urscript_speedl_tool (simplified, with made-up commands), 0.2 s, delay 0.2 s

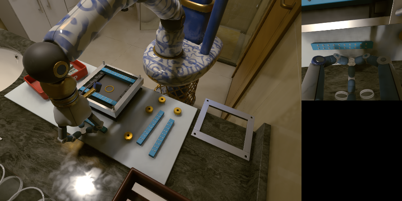R -183 454 252, 0 100 0, 46 0 -89, 17, tips 0 -17 132, 15 8 132, -14 8 132. Camera 481, 3 77 64, 100 -4 0

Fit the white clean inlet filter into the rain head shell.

speedl(in_tool([0.165, -0.130, -0.075, -0.01, -0.01, -0.77]), a=5)
rq_move(250)
set_thumb([0.000, 0.005, -0.005])
set_index([-0.005, -0.005, -0.002])
set_middle([0.010, -0.005, -0.007])
